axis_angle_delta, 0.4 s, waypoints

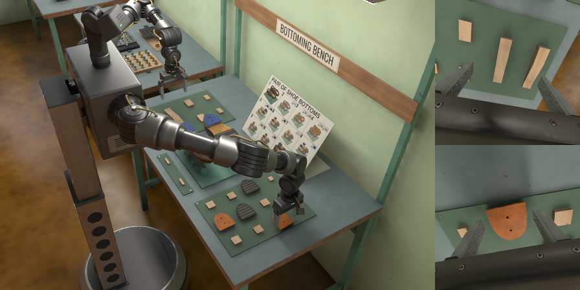R 531 -508 41, 0 0 -100, -99 -10 0, 81. L 401 267 191, 0 0 -100, -100 -4 0, 108. Base. Camera -173 -1308 1315, 34 67 -66, 89 -45 0

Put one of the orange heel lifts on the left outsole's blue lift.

right position: 0.1 0.1 -2.2; rotation: -0.56 -0.73 -0.40 0.3
left position: 0.0 0.1 0.0
